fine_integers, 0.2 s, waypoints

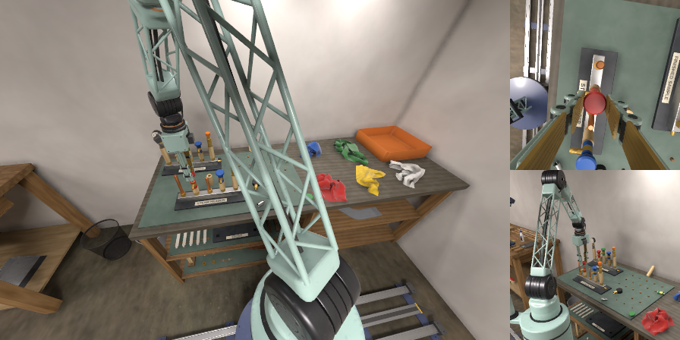R 689 -60 212, 0 0 -100, 81 -59 0, 41. Base. Head -45 41. Camera 39 150 766, 53 -53 -66, -71 -70 0
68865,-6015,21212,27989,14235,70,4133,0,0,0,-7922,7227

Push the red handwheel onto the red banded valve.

68865,-6016,20512,27965,14224,-61,3188,-8,-5,1,-7912,7226
